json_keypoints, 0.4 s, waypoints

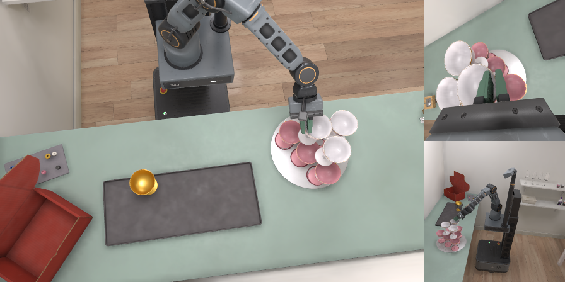R 481 374 245, 70 12 -71, -6 -97 -23, 9. Base. Camera 741 38 1165, -26 3 -96, 11 99 0
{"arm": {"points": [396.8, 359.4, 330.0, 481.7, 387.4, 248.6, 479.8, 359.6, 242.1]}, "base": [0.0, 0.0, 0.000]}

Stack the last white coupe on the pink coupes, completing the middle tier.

{"arm": {"points": [396.9, 358.7, 315.3, 481.4, 392.3, 234.6, 479.0, 353.9, 225.7]}}
